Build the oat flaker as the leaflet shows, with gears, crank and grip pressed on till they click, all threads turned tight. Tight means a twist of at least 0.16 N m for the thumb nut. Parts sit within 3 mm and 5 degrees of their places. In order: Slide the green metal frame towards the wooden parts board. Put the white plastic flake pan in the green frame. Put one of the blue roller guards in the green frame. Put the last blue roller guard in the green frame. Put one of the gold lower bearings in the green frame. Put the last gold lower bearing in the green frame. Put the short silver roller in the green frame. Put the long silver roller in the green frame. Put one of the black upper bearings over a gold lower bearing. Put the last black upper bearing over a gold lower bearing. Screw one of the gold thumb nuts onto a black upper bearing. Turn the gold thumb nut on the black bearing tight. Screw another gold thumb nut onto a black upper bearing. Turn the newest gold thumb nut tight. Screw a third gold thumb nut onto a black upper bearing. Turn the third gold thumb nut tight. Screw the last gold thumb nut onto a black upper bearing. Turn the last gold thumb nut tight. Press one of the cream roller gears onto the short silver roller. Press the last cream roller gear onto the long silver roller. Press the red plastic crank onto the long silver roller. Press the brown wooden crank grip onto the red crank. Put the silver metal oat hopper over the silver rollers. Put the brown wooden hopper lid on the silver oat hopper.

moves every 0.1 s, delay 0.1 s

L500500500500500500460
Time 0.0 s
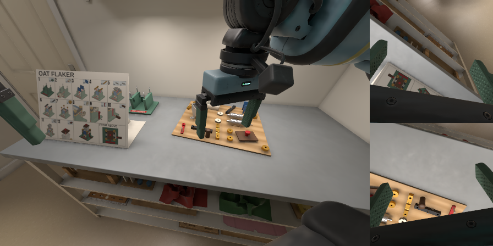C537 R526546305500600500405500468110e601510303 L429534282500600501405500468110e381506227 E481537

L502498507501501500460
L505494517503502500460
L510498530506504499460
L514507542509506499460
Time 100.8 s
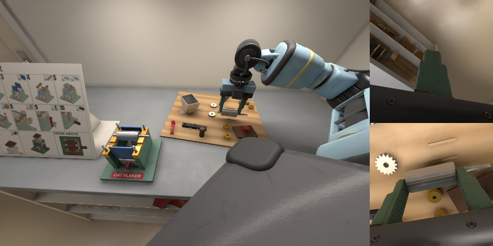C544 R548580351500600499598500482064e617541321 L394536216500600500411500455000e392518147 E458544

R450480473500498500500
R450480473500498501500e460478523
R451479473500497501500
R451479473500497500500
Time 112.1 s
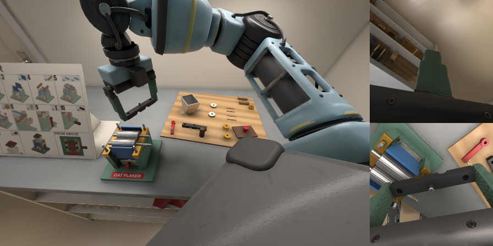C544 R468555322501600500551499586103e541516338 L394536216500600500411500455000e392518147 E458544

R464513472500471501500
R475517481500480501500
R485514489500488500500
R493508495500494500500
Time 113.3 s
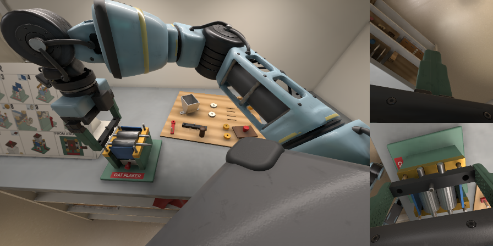C544 R451564308500600501504499600103e523521332 L394536216500600500411500455000e392518147 E458544

R500508500
hold
R500501500
hold
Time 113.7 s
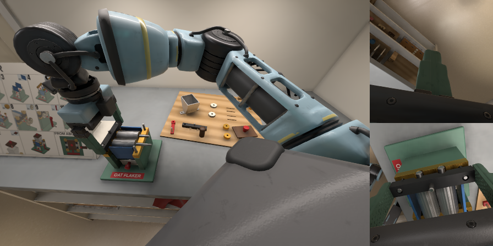C544 R451568308500600501504499600103e523522333 L394536216500600500411500455000e392518147 E458544

hold
R500504500
R500507500
R500507500
R500505500
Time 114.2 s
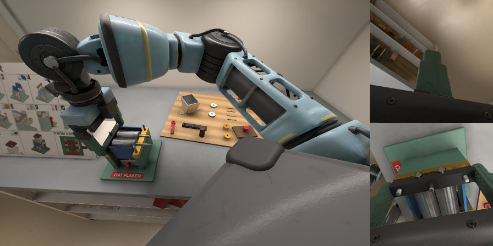C544 R451570308500600501504499600103e523523333 L394536216500600500411500455000e392518147 E458544

R500503500
hold
hold
R500501500500500500510
hold
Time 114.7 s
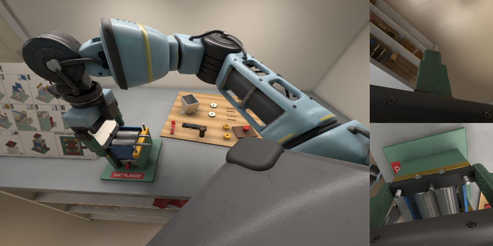C544 R451570308500600501504499600103e523524333 L394536216500600500411500455000e392518147 E458544

hold
hold
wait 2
R501489501
R503478502500502500500
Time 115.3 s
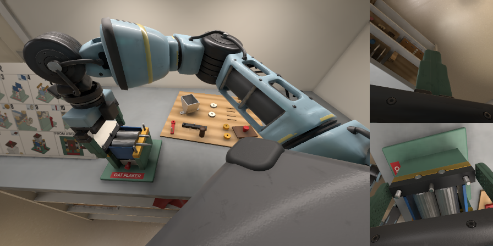C544 R451571308500600501504499600110e523524334 L394536216500600500411500455000e392518147 E458544

R510468505500510500500
R519465510500519500500e520478502
R534474518500529501500
R547490525500536500500
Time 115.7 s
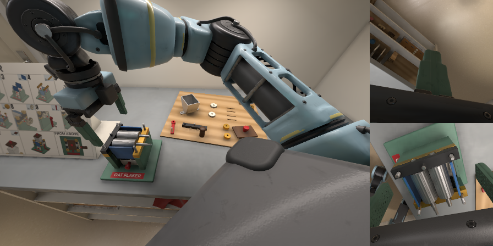C544 R455558310500600501519499598110e528517334 L394536216500600500411500455000e392518147 E458544

R552506528499540500500
R552515528500543500500
R553518528500545499500
R552518527500544500500e558509504
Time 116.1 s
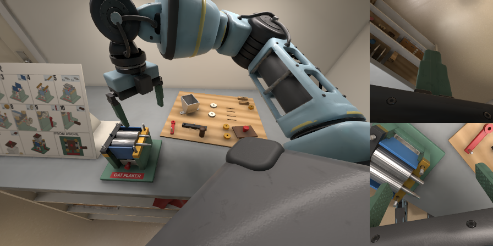C544 R477559322499600500572500570110e551518340 L394536216500600500411500455000e392518147 E458544

R553520527500544500500
R552521527499541500500
R546524524499535500500
R539527520500529499500
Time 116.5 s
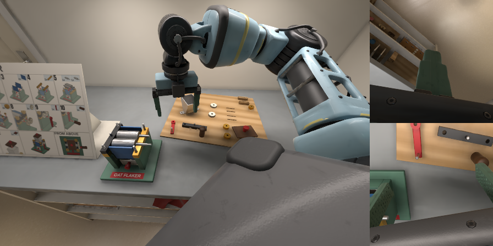C544 R500567333499600500599501511110e577524340 L394536216500600500411500455000e392518147 E458544

R527523514500520499500
R516517509500511499500
R508509504500505499500
R502503501
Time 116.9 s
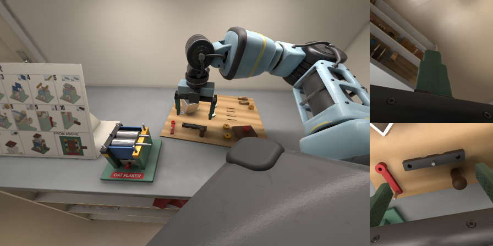C544 R513577340499600500598501479110e590530338 L394536216500600500411500455000e392518147 E458544

hold
hold
hold
hold
R500510500
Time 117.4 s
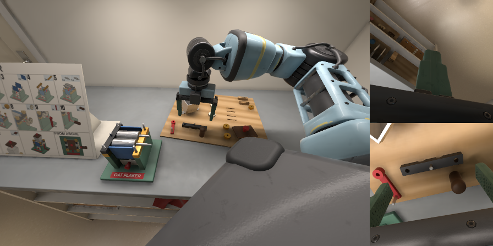C544 R514578340500600500598500478110e590531338 L394536216500600500411500455000e392518147 E458544

R500521500
R500527501e503505500
R500528501
R500522500
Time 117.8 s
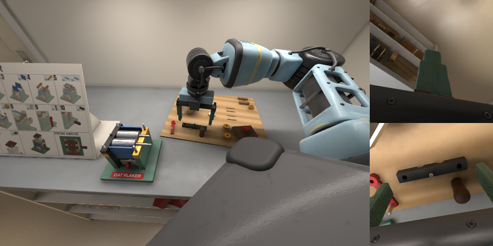C544 R513586340500600499598500478110e590533338 L394536216500600500411500455000e392518147 E458544

R500516499
R500508500
hold
hold
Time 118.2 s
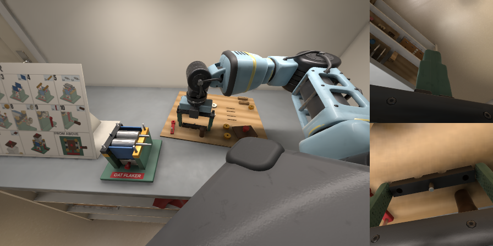C544 R513593340500600499598500478110e590535338 L394536216500600500411500455000e392518147 E458544

R500499500500500500460
R500499500500500500460
R500500500500500500460
R500500500500500500490
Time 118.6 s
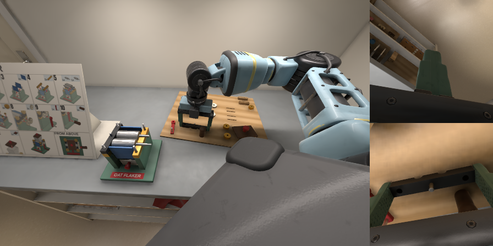C544 R513593340500600499598500478104e590535338 L394536216500600500411500455000e392518147 E458544

R500500500500500500490
R500500500500500500490
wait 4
R499489500500498500500
R497476498500495500500
R493463495500485500500
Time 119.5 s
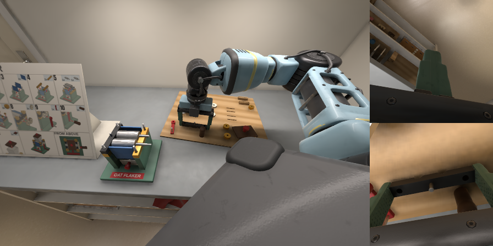C544 R513590340500600499598500480103e590534338 L394536216500600500411500455000e392518147 E458544

R489454491500473500500
R481452484500462500500e479477503
R472454478500455500500e469474504
R464465472500451500500e459478505
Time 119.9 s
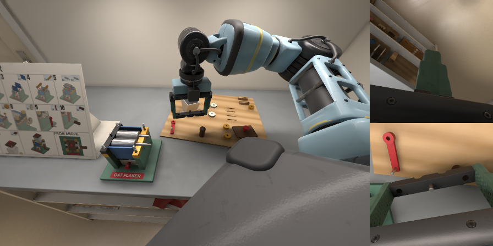C544 R507570335500600500596500526103e585527339 L394536216500600500411500455000e392518147 E458544

R458477466500450500500e451482504
R455485464500450500500
R454488463500451500500
R456493464500457500500
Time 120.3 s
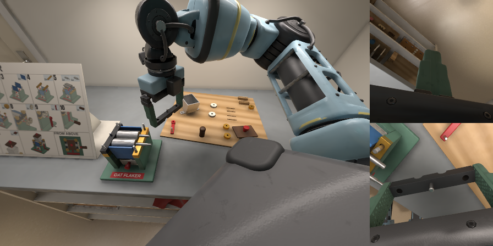C544 R488560320501600500552499585103e564519341 L394536216500600500411500455000e392518147 E458544

R460499467500465500500
R470504476499476501500e466498494
R481506485499486501500
R492505493500494501500
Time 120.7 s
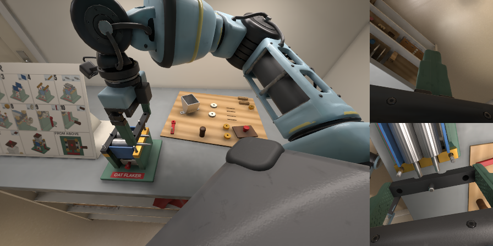C544 R473560308500600500507500600103e544517339 L394536216500600500411500455000e392518147 E458544

R498502498500498500500
hold
hold
R500506501
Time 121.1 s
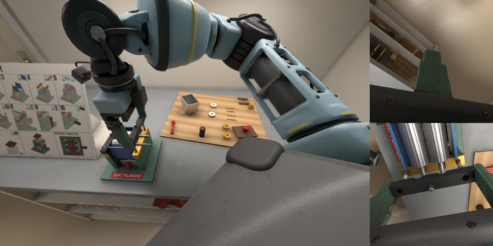C544 R472561307500600500504500600103e541517338 L394536216500600500411500455000e392518147 E458544

R500511501
R500512501
R500511500
R500510500
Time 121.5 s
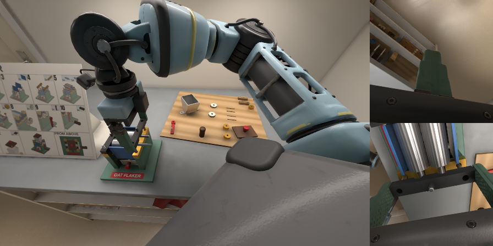C544 R471565307500600500504500600103e541519339 L394536216500600500411500455000e392518147 E458544

R500508500
hold
hold
R500500500
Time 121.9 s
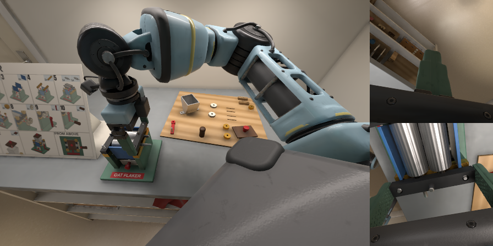C544 R472568307500600500504500600103e541521339 L394536216500600500411500455000e392518147 E458544

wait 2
R500503500
R500506500
R500507500
R500506500
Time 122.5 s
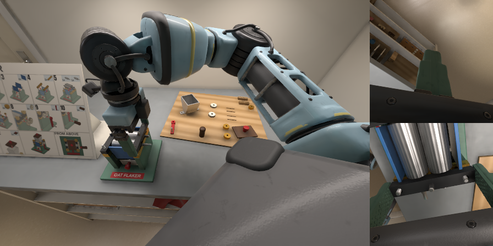C544 R471570307500600500504500600103e541522339 L394536216500600500411500455000e392518147 E458544

R500504500
hold
hold
hold
R500501500500500500510
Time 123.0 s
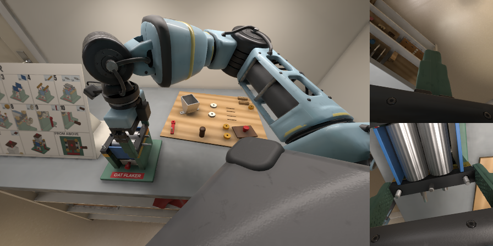C544 R471571307500600500504500600103e541522340 L394536216500600500411500455000e392518147 E458544

hold
hold
hold
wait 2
R501490501
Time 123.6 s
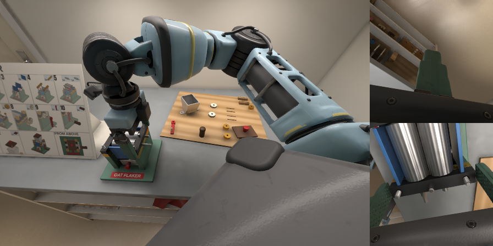C544 R471571307500600500504500600110e541522340 L394536216500600500411500455000e392518147 E458544

R503480502
R512474505500501500500
R523474510500503500500
R536484516500504500500e539494504
